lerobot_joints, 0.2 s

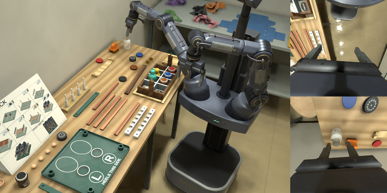R joints 112 37 6 35 9 78 -34, -98 -820 138, 6 -22 -97, 96 27 0, 52. L joints -45 33 10 64 -17 100 54, 370 -73 321, 0 0 -100, 0 100 0, 110. Torso joints 448. Base. Camera 1496 425 1175, -65 -43 -63, -59 81 5
{"right_j1.pos": 112.3, "right_j2.pos": 37.4, "right_j3.pos": 6.4, "right_j4.pos": 35.2, "right_j5.pos": 9.5, "right_j6.pos": 77.6, "right_j7.pos": -34.3, "right_grip.pos": 47, "left_j1.pos": -45.4, "left_j2.pos": 32.5, "left_j3.pos": 9.5, "left_j4.pos": 64.1, "left_j5.pos": -16.9, "left_j6.pos": 99.9, "left_j7.pos": 53.7, "left_grip.pos": 100, "t1.pos": 447.7, "forward.pos": 0.0, "left.pos": 0.0, "turn_left.pos": 0.0}

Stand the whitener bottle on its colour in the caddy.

{"right_j1.pos": 112.2, "right_j2.pos": 41.6, "right_j3.pos": 6.3, "right_j4.pos": 27.6, "right_j5.pos": 9.6, "right_j6.pos": 79.8, "right_j7.pos": -33.7, "right_grip.pos": 47, "left_j1.pos": -45.4, "left_j2.pos": 32.5, "left_j3.pos": 9.5, "left_j4.pos": 64.2, "left_j5.pos": -16.9, "left_j6.pos": 100.0, "left_j7.pos": 53.6, "left_grip.pos": 100, "t1.pos": 447.8, "forward.pos": 0.0, "left.pos": 0.0, "turn_left.pos": 0.0}
